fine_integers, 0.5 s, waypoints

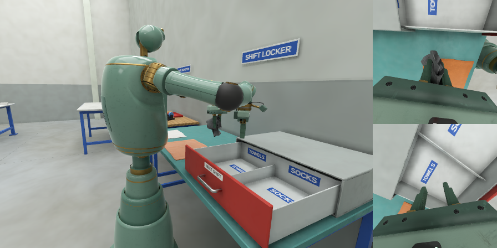R 430 -334 1037, 1 -1 -100, -72 -69 0, 40. L 440 -100 1033, -1 -5 -100, -98 19 0, 16. Base. Camera -170 -979 1265, 41 89 -21, 91 -42 1
43022,-33448,103746,28888,-12324,191,4048,43964,-10048,103330,19787,-23881,475,1573,0,0,0

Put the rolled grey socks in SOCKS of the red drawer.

43022,-33496,103723,28817,-12442,190,4048,43881,-10045,103358,19800,-23878,611,972,-290,-1752,0
